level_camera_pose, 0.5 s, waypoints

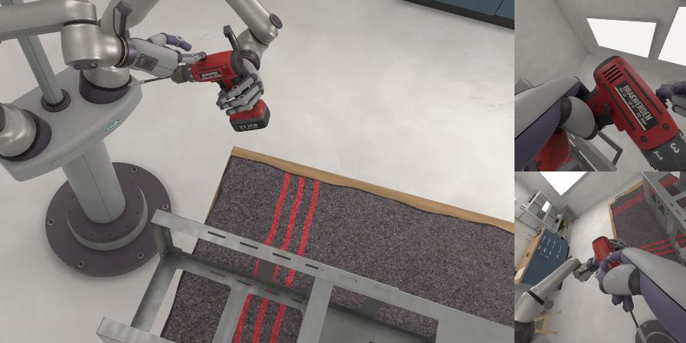R -140 854 841, 17 42 89, 82 44 -36, 0, tips 36 86 104, 29 123 133, 5 28 83, -11 24 77. L -26 954 750, -62 8 -78, -67 46 58, 0, tips 16 -46 134, 23 -54 138, 6 -49 135, -12 -58 133. Camera 1399, 5 86 51, 100 -6 0
R465714460517542589582544464000t500500500i500500500m500500500r500500500 L493738438438508422433546558000t500500500i500500500m500500500r500500500

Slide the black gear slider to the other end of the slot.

R461712459516543589582545464000i500502499 L493738438437510423433544560000t506469484i498522489m500506496r500505498
